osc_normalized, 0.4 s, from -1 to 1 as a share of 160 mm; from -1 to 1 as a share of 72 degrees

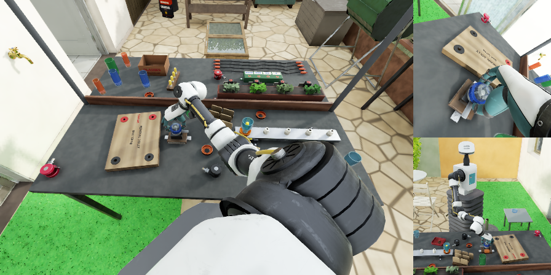R 528 -303 883, 0 0 -100, 60 80 0, 47, tips 15 16 124, 23 78 125, 6 78 125, -10 40 63, -21 39 57. Base. Head -43 54. Camera 47 -55 1530, 43 -40 -81, -68 -73 0

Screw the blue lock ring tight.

[-0.007, 0.004, -0.002, 0.001, 0.005, -0.617, 0.34, -0.004, 0.024, -0.008, -0.002, -0.019, -0.002, 0.002, -0.020, -0.005, 0.001, -0.001, -0.028, 0.000, 0.001, -0.022, 0.000, 0.000, 0.000, 0.000, 0.000]
